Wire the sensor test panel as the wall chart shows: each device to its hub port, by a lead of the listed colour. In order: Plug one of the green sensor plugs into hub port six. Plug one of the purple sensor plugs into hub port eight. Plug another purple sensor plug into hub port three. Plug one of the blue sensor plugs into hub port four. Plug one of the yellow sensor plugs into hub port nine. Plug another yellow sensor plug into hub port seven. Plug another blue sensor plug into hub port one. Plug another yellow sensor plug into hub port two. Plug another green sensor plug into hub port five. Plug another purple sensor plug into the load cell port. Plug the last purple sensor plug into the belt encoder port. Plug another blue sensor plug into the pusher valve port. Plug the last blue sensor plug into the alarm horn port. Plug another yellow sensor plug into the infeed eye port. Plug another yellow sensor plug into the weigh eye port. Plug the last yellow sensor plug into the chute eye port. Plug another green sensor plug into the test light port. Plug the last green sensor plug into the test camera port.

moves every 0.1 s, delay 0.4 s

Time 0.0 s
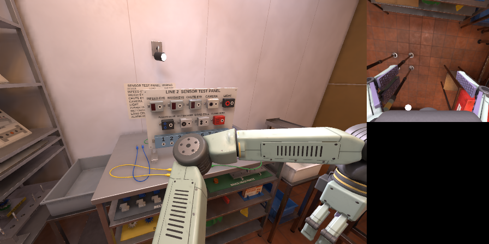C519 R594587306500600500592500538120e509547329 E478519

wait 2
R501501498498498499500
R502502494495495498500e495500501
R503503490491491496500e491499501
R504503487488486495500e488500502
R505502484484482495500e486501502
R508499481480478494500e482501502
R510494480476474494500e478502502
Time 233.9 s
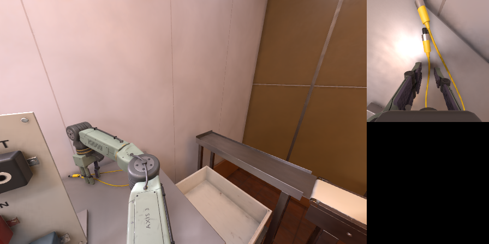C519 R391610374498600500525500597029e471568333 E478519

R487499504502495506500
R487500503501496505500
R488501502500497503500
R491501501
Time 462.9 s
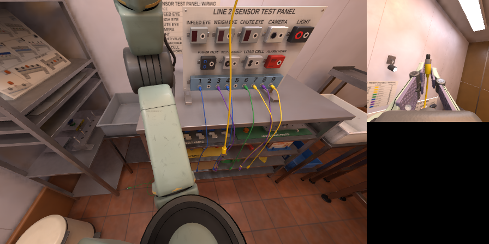C544 R527424338549467581579477443013e483527326 E510545

hold
hold
hold
hold
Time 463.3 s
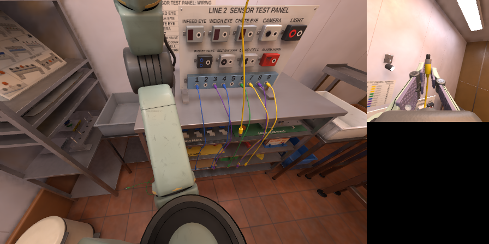C545 R527425339549467581579477443013e484527324 E510545

hold
hold
hold
hold
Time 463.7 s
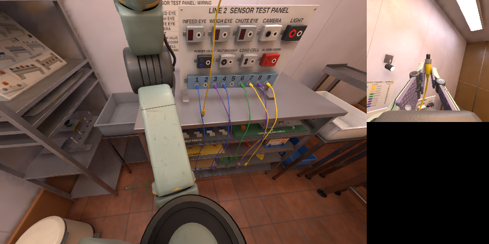C545 R527425339549467581579477443013e484527324 E510545

hold
hold
hold
R500502502499500500500
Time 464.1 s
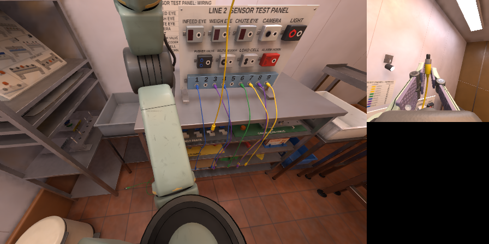C545 R527425339549467581579477443013e484527324 E510545

R501505504
R502510507498500501500
R504515509496500502500
R506520510493500503500
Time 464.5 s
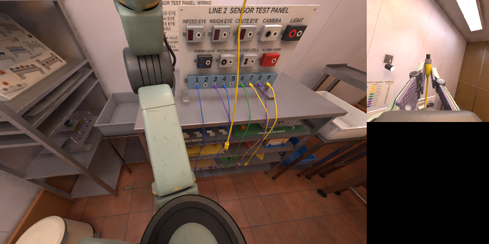C545 R527425339549467581579477443013e484527324 E510545

R507525510491500503500
R509531508489500504500
R512537505487500506500
R514542501484500507500e493500498
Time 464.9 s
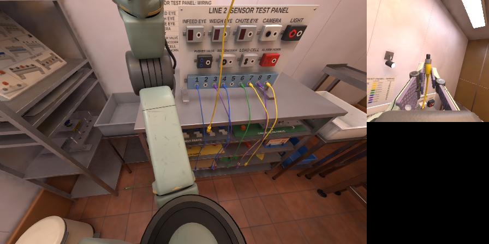C545 R528429342549471582579476444013e484529326 E510545

R514546496481499508500e479495490
R513550493479498509500e470491483
R513555490477498510500e468489479
R512558490475499511500e467488476
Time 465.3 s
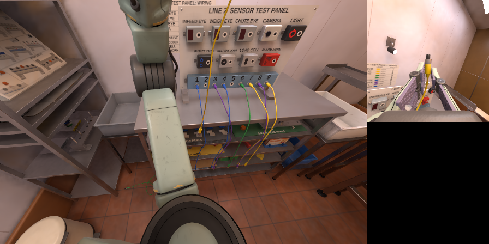C545 R532443344551488585581472448013e484532328 E510545

R510561492474498511500e466487473
R508563495474498511500e466488469
R506562499476497510500e474492475
R503562504477497510500e488501491
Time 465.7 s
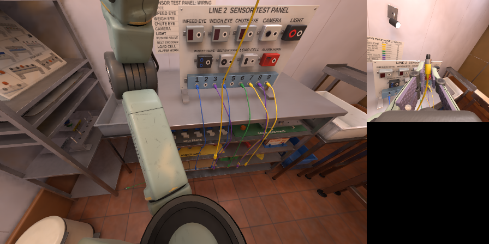C545 R538464341547520586586469460013e474529322 E510545

R502563508477497509500e492504498
R500562513479496509500e492506499
R498558516481496508500e494508502
R497558519483496508500e498514509
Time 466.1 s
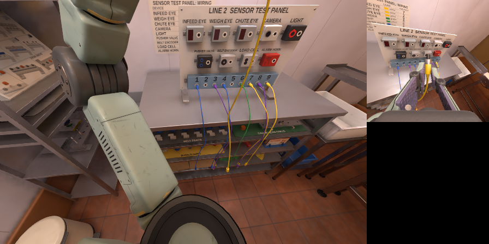C545 R541494341536558573593472476013e460526311 E510545

R497557523484496507500e500517514
R497554525485496507500e501517514
R496554527486496507500
R495552529488496506500
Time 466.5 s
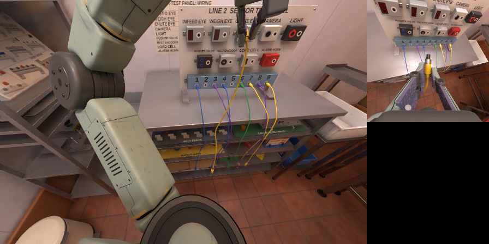C545 R540516346526578558597477488013e457528311 E510545

R495552532489496506500
R495550534490496505500e505519514
R495550535490496505500e504510508
R495547537492497505500e505504505
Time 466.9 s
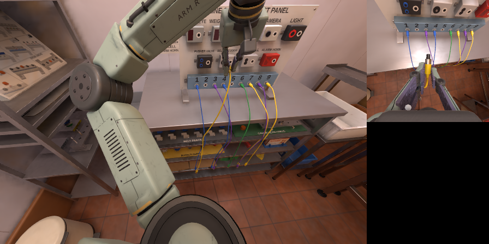C545 R539539357514590541599485497013e458535317 E510545

R494544539493497504500e508508509
R495540539494497503500e512512513
R496535537495497503500
R497523529
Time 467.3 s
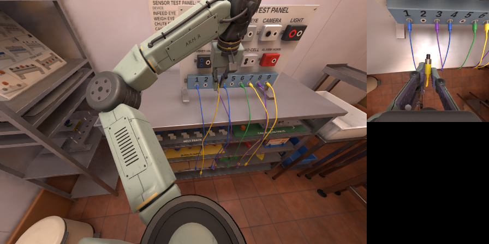C545 R537563373504597525600494505013e460543323 E510545

R498513521499499501500
R499505513
R499502507
hold
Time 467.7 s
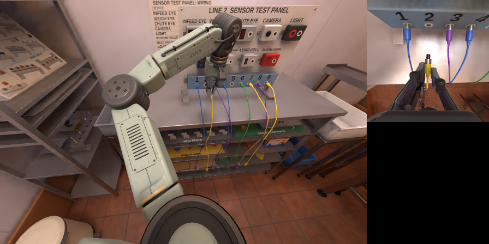C545 R535577387499598517600499509013e466548328 E510545

hold
hold
R500500501
hold
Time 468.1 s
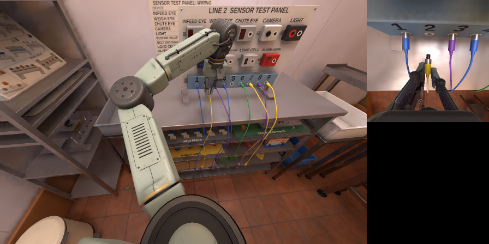C545 R534579391499599517600500510013e467549329 E510545

hold
hold
hold
hold
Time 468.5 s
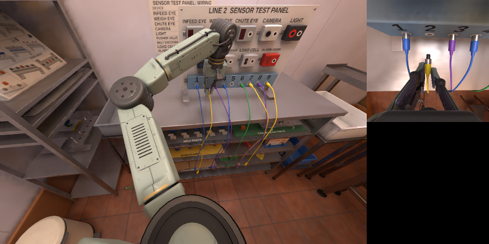C545 R534579391499598517600500510013e467549329 E510545

hold
hold
hold
hold
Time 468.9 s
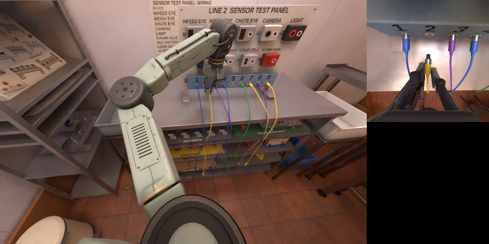C545 R534579391499598517600500509013e467549329 E510545

hold
hold
hold
hold
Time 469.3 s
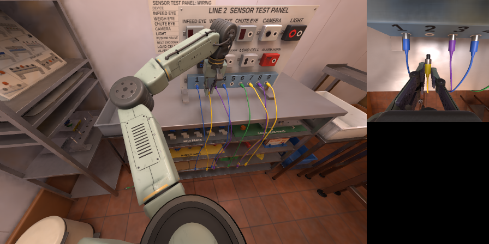C545 R534579391499598517600500509013e467549329 E510545

hold
R500500504
R500500509
R500500517499499501500
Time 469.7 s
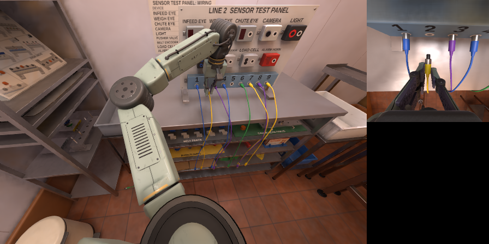C545 R534579391499598517600500509013e467549329 E510545

R500500522
R500500520
R499500515
R499500512
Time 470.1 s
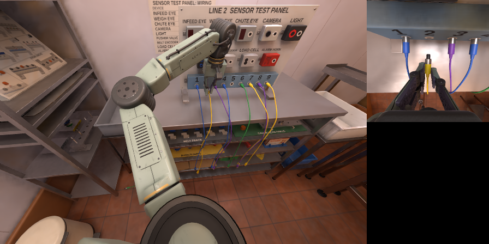C545 R534579394499599517600500509013e468549330 E510545

R499500511
R500500510e506497501
R500500511
R500501510
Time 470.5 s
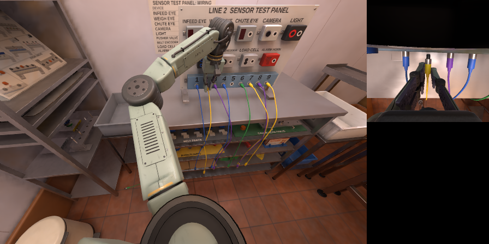C545 R534579401498599516599501510013e474550333 E510545

R500501510
hold
hold
R500501502
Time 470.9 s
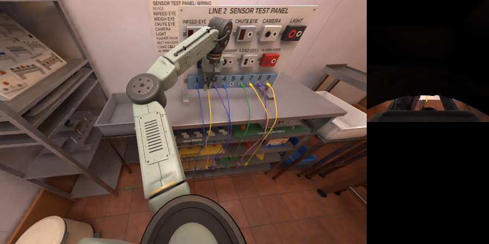C545 R534579405498599515599501511013e477549334 E510545

R501501499
R501500498
hold
hold
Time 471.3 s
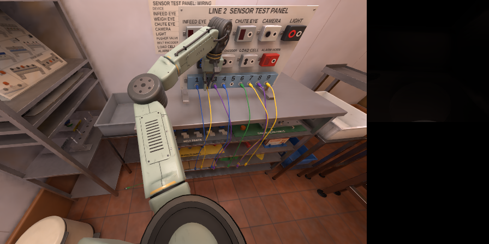C545 R534579405497599515599501511013e477549334 E510545

hold
R500500499
R500500500500500500515
hold
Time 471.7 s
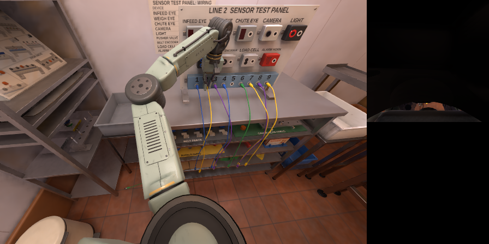C545 R534579404498599517599501511013e476549333 E510545

hold
hold
R500498499
R501489494
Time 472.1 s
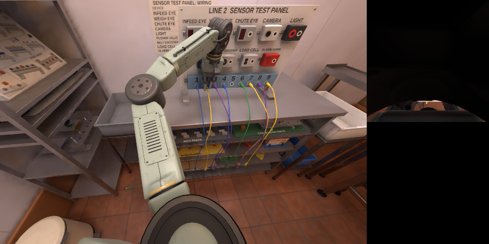C545 R534579404497599517599501511021e476549333 E510545

R501479486
R502474476e493485492
R502475472e491485490
R502483479
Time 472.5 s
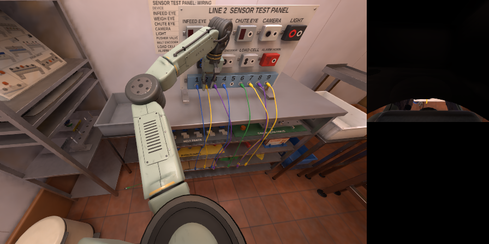C545 R534579404498599517599501511028e476549333 E510545

hold
hold
hold
hold
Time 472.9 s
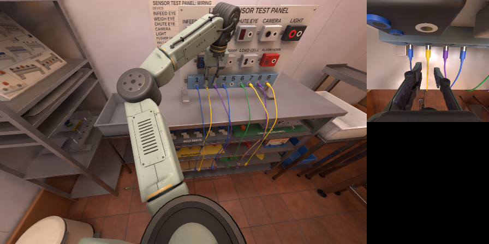C545 R535569395498598517599501511028e473544330 E510545

hold
R500500501
hold
hold
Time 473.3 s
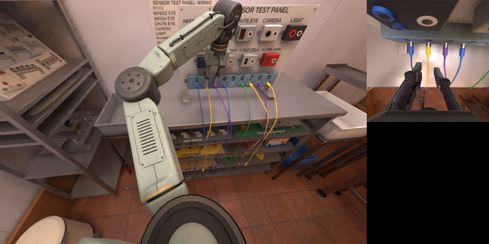C545 R535568394498599517599501511028e473543330 E510545

hold
hold
hold
hold
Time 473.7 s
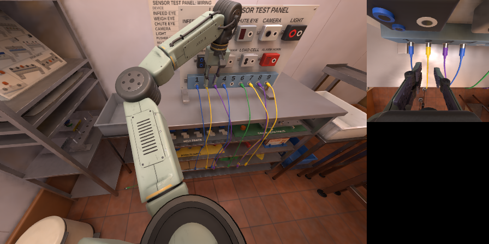C545 R535568394498599517599501511028e473543330 E510545

hold
hold
hold
hold
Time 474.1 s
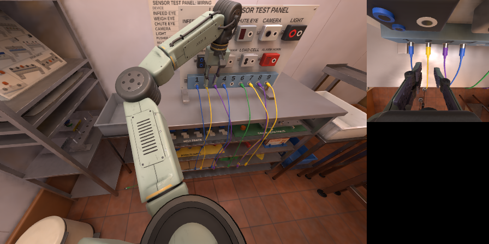C545 R535568394498599517599501511028e473543330 E510545

hold
hold
hold
hold
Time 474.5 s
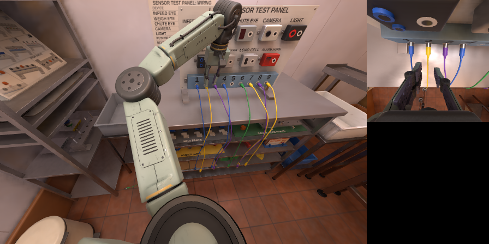C545 R535568394498599517599501511028e473543330 E510545

hold
hold
hold
hold
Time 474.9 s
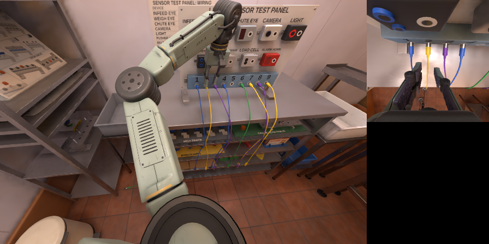C545 R535568394498599517599501511028e473543330 E510545

hold
hold
hold
hold
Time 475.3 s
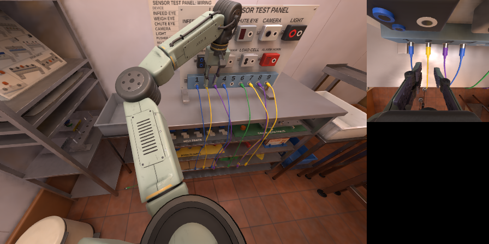C545 R535568394498599517599501511028e473543330 E510545

hold
hold
hold
hold
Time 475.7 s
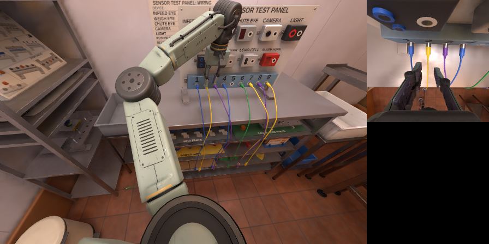C545 R535568394498599517599501511028e473543330 E510545

hold
hold
hold
hold
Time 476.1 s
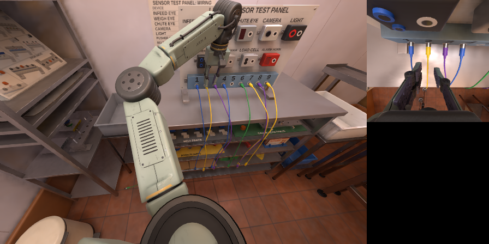C545 R535568394498599517599501511028e473543330 E510545

hold
hold
hold
hold
